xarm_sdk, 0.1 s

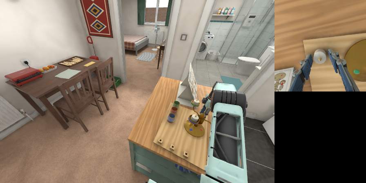R 695 -102 842, 0 -1 -100, -100 -6 1, 49. Base. Camera -2 171 1509, 71 33 -63, 42 -91 0
arm.set_servo_cartesian([695.0, -102.0, 842.2, 179.7, -0.5, -86.5])
arm.set_gripper_position(301)
base.move(0.0, 0.0, 0.0)

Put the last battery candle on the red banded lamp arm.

arm.set_gripper_position(55)
base.move(-0.1, -0.1, 0.0)
